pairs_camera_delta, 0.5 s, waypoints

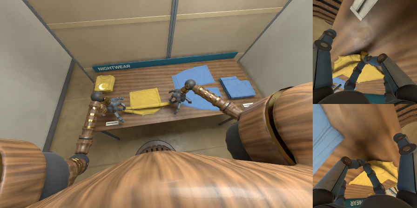R 156 -18 1016, -35 45 82, -92 -1 -38, 0, tips 0 -12 176, 115 0 177, 0 5 173, -116 0 177. L -317 51 979, 35 36 87, -92 29 25, 0, tips 0 8 175, 115 0 177, 0 -11 176, -115 0 177. Base. Camera 970, 0 -45 -89

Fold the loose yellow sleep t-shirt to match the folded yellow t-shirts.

R: position x=-2 y=-2 z=+24 rotation rx=-0.8 ry=+1.9 rz=-1.0 thumb thumb_x=+0 thumb_y=+21 thumb_z=-15 index index_x=+1 index_y=+0 index_z=+0 middle middle_x=+0 middle_y=-26 middle_z=-21 ring ring_x=+0 ring_y=+0 ring_z=+0 | L: position x=-2 y=-1 z=+25 rotation rx=-1.4 ry=-1.7 rz=+0.9 thumb thumb_x=+0 thumb_y=-20 thumb_z=-15 index index_x=+0 index_y=+0 index_z=+0 middle middle_x=+1 middle_y=+32 middle_z=-25 ring ring_x=+0 ring_y=+0 ring_z=+0 | base forward=+1 left=+0 turn_left=+0.0
